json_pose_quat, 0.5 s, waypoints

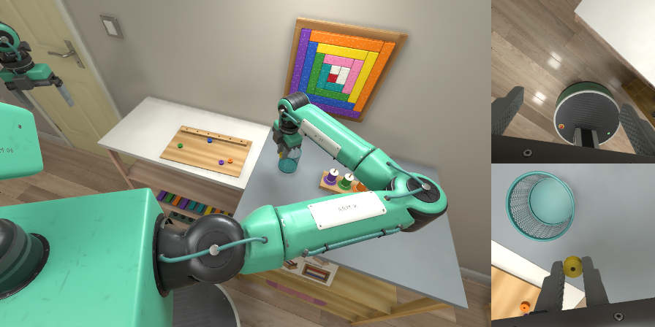R 440 -511 140, 1 1 -100, -97 -25 -1, 21. L 637 238 296, 0 0 -100, 0 -100 0, 110. Base. Camera -77 -271 753, 62 -13 -77, -17 -98 2
{"right": {"position": [0.440, -0.511, 0.140], "rotation": [0.006, -0.791, 0.612, -0.001], "gripper": 0.021}, "left": {"position": [0.637, 0.238, 0.296], "rotation": [0.000, -1.000, 0.000, 0.001], "gripper": 0.110}, "base": [0.000, 0.000, 0.000]}

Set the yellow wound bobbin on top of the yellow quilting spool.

{"right": {"position": [0.347, -0.692, 0.141], "rotation": [0.003, -0.791, 0.612, -0.001], "gripper": 0.017}, "left": {"position": [0.637, 0.237, 0.296]}}
